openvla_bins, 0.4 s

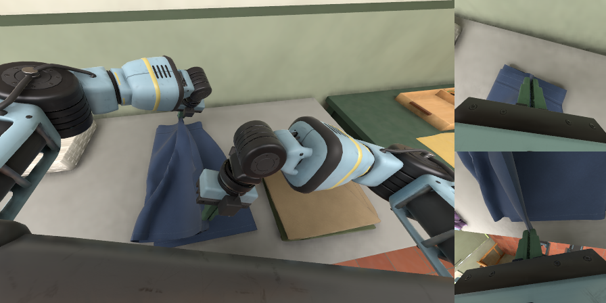R -44 146 352, -45 72 53, 88 24 41, 2. L -188 -151 625, -48 23 85, 86 -6 50, 4. Base. Head 5 52. Camera 478, 0 -62 -79

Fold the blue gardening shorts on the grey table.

161 138 149 128 112 145 0 139 134 139 121 103 133 0 128 128 128 128 128
